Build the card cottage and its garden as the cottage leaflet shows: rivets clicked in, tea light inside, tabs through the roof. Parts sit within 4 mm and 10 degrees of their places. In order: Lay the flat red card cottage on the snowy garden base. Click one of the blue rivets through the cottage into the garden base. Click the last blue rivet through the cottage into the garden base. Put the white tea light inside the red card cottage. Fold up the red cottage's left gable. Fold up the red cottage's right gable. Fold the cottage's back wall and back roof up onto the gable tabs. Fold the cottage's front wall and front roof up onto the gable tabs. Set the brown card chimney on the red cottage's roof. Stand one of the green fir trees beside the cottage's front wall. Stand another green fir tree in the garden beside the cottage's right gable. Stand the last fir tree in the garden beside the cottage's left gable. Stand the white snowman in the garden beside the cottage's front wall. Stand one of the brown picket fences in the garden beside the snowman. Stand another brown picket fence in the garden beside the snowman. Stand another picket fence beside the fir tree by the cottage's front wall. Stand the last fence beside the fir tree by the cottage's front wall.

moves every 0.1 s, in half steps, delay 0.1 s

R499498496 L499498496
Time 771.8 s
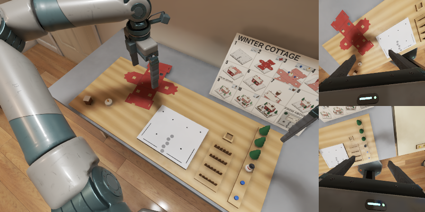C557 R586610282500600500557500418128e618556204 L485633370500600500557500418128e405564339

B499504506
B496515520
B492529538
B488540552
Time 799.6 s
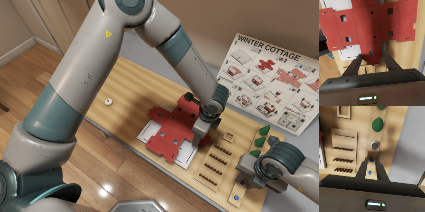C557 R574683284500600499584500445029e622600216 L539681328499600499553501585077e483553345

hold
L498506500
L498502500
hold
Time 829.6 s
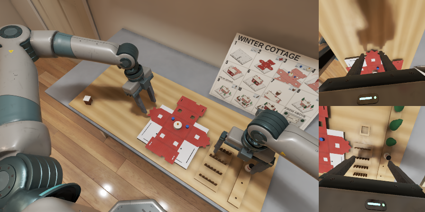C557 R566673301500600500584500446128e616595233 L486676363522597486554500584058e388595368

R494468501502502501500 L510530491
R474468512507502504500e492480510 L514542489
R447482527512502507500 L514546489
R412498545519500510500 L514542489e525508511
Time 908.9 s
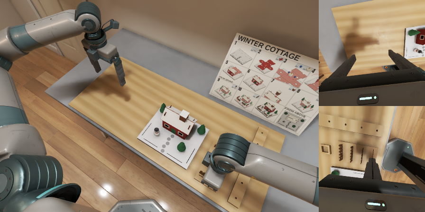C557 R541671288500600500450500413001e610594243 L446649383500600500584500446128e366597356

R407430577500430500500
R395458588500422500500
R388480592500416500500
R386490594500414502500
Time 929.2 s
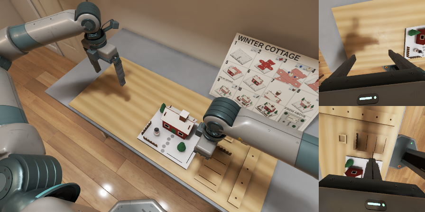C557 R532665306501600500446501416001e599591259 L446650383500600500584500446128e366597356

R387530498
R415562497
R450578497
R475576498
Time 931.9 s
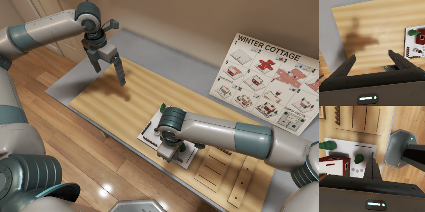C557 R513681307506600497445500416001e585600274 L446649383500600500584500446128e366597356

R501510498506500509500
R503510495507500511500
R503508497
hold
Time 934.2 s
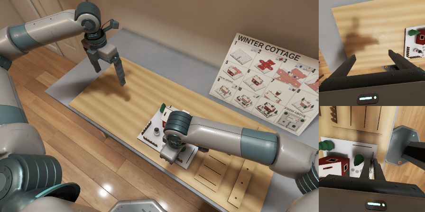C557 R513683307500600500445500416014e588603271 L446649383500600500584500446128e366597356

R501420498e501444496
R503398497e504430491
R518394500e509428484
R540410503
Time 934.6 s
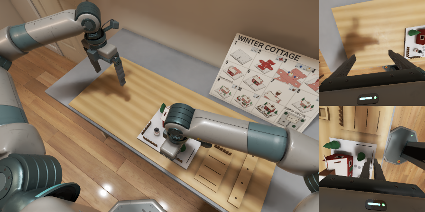C557 R513669307500600500445500416014e589594269 L446649383500600500584500446128e366597356

R572446508500498500500
R598482514
R617510518
R626526520500500500508
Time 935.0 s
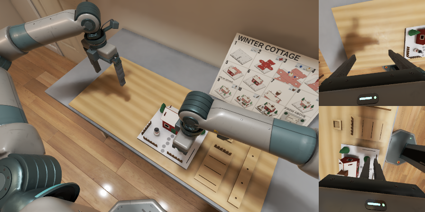C557 R526664309500600500446500416014e597591261 L446649383500600500584500446128e366597356

R630534519
R632538519
R630540519501500498500
R623542519
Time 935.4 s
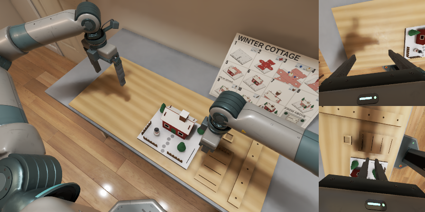C557 R547669313499600500446499416022e606597251 L446649383500600500584500446128e366597356

R600542514
R572540508
R540530503
R521516501
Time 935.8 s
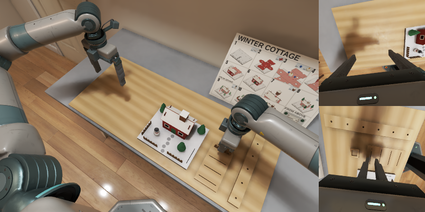C557 R560676315500600500446500416022e610601246 L446649383500600500584500446128e366597356

hold
hold
hold
hold
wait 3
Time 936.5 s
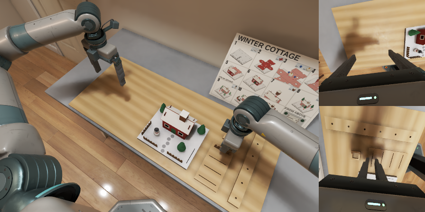C557 R561677315500600500446500416022e610601245 L446649383500600500584500446128e366597356

hold
hold
R497498497
hold
hold
R500496498
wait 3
R501512498
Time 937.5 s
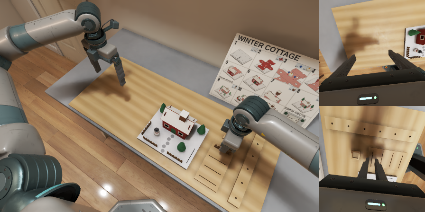C557 R561677315500600500446500416022e610601246 L446649383500600500584500446128e366597356

R501524496
R501534496
R501532496
R501528498
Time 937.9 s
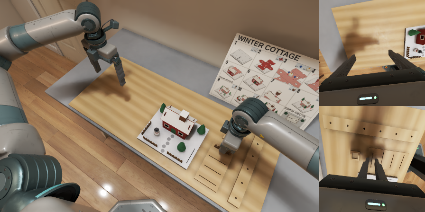C557 R561680315500600500446500416022e610604246 L446649383500600500584500446128e366597356

R501522498500498500500e499508504
hold
R500508498
hold
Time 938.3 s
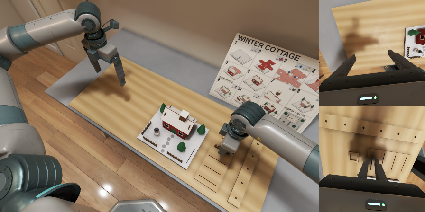C557 R561684315500600500446500416022e610605246 L446649383500600500584500446128e366597356

hold
hold
R501498496500500500478
hold
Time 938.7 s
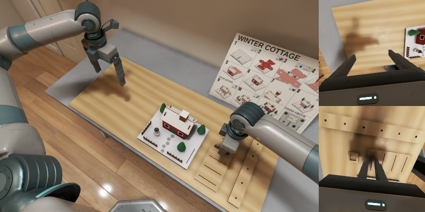C557 R561684315500600500447500415017e610605246 L446649383500600500584500446128e366597356

hold
hold
R500498498
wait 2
R500474498
R497452497500496500500
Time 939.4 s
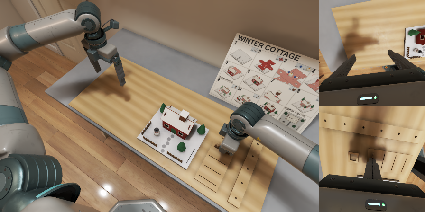C557 R561684315500600500446500416001e610605246 L446649383500600500584500446128e366597356

R484438493500478500500
R467442491502456500500
R452462489500434500500
R444482488500422500500
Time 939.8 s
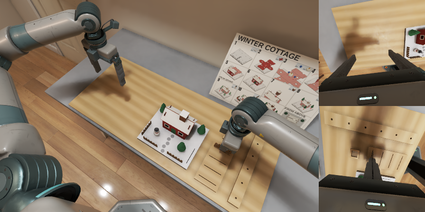C557 R558676314500600500458500409001e609600247 L446649383500600500584500446128e366597356

R442496487500416500500
R439504485500414500500
R439506485500414500500
R439506485500414500500
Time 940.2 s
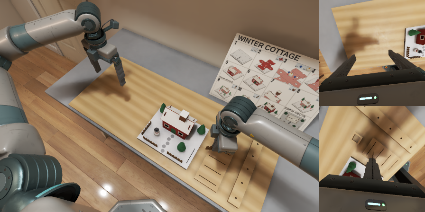C557 R549675313500600500502500400001e606601251 L446649383500600500584500446128e366597356

R437506486500414502500e478504530
R437508486500414502500
R439508485500414500500
R439508485500414500500
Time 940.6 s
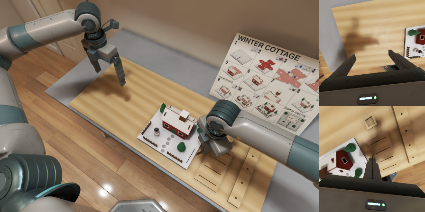C557 R539676311500600500548500412001e603601256 L446649383500600500584500446128e366597356

R443510484500420500500
R450512487500430500500
R467510489500452500500
hold
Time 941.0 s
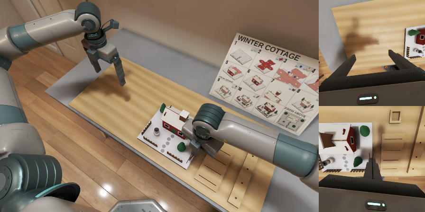C557 R531678309500600500580500440001e599602260 L446649383500600500584500446128e366597356

hold
hold
hold
R500498498
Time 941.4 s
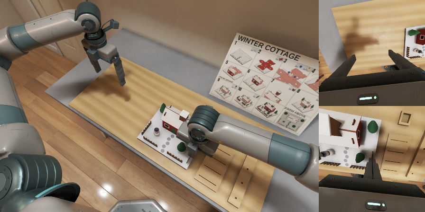C557 R529679309500600500584500446001e599603261 L446649383500600500584500446128e366597356

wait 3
R500504500505500497500
R499506502512500491500
R499508502
R498506500
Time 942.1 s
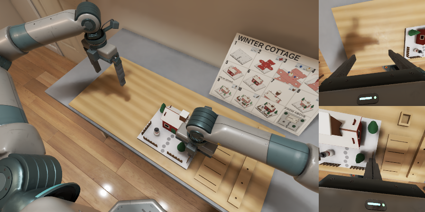C557 R529680309503600504584500446001e598603261 L446649383500600500584500446128e366597356

R501504498
hold
R505500495
hold
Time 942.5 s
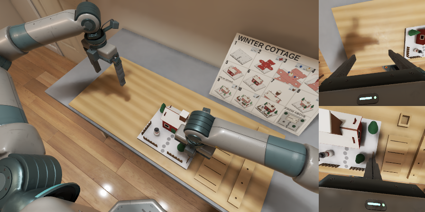C557 R529681310504600505584500446001e598603261 L446649383500600500584500446128e366597356

R503498495
hold
R499500494
R496502493
R496506493496500501500
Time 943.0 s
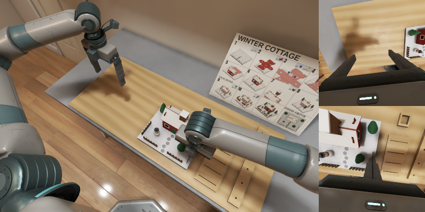C557 R529681309504600506584500446001e598603261 L446649383500600500584500446128e366597356

R497508495495500503500
R500510498491500506500
R500510500491500506500
R500508500493500506500
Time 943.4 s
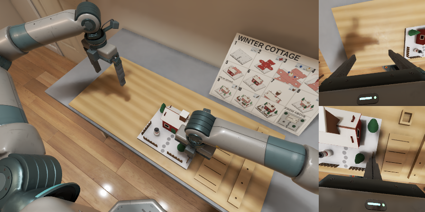C557 R529682309501600502584500445001e598605261 L446649383500600500584500446128e366597356

hold
hold
hold
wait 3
R501500498500500500513
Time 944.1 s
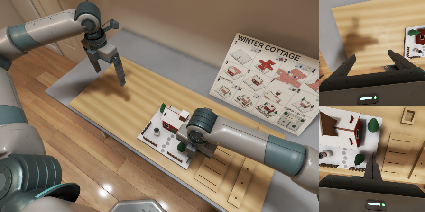C557 R529683309500600500584500446001e598606261 L446649383500600500584500446128e366597356

hold
hold
R500498498
hold
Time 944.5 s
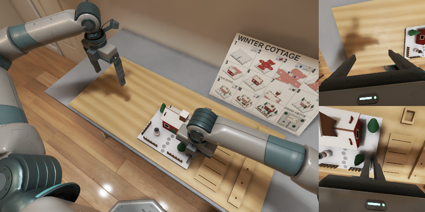C557 R529683309500600500584500446014e598606261 L446649383500600500584500446128e366597356

hold
R500480498
R501458496
R503428495
R510406489e506432488
R531400474e523430466
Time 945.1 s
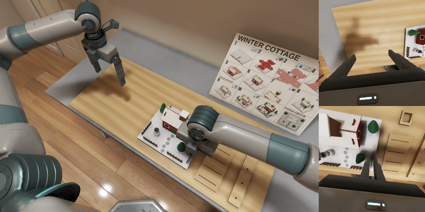C557 R529676309500600500584500446014e599600260 L446649383500600500584500446128e366597356

R554406457
R574418440
R585426433
R587432431
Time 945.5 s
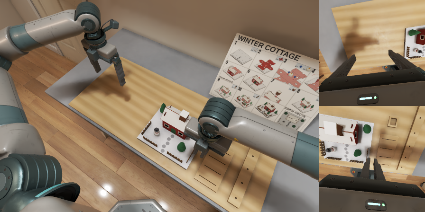C557 R537662303500600500584500445014e606591249 L446649383500600500584500446128e366597356

R583436434500500500540
R569446443500500498540
R553460455498500499540
R533476472498500499540
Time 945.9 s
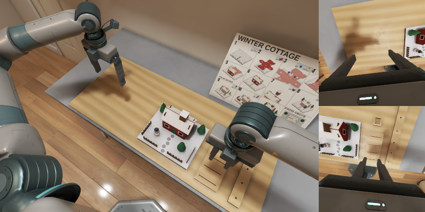C557 R550653293500600501584501446054e614587235 L446649383500600500584500446128e366597356

R517488486498500500540
R507494494500500500540
R503496495500500500540
R501498496500500500540
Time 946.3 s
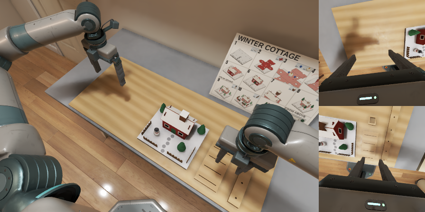C557 R553651291500600500584500446078e615586233 L446650383500600500584500446128e366597356

R499498496500500500536
hold
hold
hold
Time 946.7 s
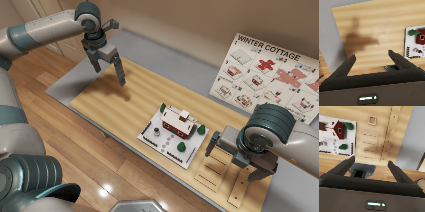C557 R553650291500600500584500446128e614586233 L446649383500600500584500446128e366597356

hold
hold
hold
hold
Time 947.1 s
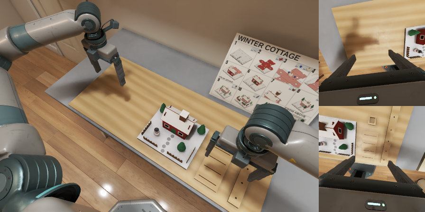C557 R553650291500600500584500446128e614586233 L446649383500600500584500446128e366597356

hold
hold
hold
hold
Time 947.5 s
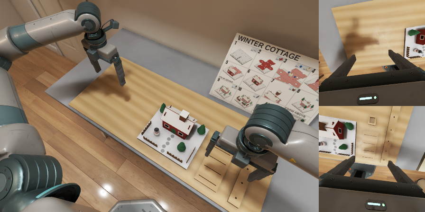C557 R553650291500600500584500446128e614586233 L446649383500600500584500446128e366597356

done
